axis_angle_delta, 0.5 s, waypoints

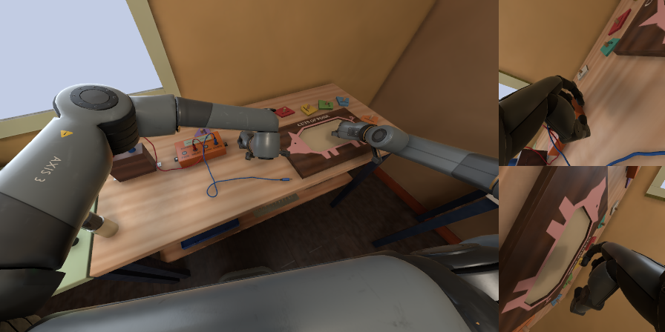R 607 -526 117, 69 -61 -40, 54 79 -28, 28, tips 17 16 108, 27 77 109, 6 44 75, -13 40 66. L 569 -70 95, 17 29 -94, -98 0 -18, 9, tips 17 -29 108, 26 -64 109, 6 -44 75, -13 -40 67. Base. Head -9 53. Camera 123 -12 601, 59 -9 -80, -16 -99 0

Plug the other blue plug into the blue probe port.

right position: 0.0 0.0 0.0; gripper: 2.8; thumb: 0.0 0.0 0.0; index: 0.0 0.0 0.0; middle: 0.0 -0.1 0.0; ring: 0.0 0.0 -0.1
left position: -7.4 -6.8 -2.0; rotation: -0.96 0.27 0.09 33.8; gripper: 0.9; thumb: 0.1 0.1 0.0; index: 0.0 0.0 0.0; middle: 0.0 0.0 0.0; ring: 0.0 0.0 0.0
base: 0.0 0.0 0.0
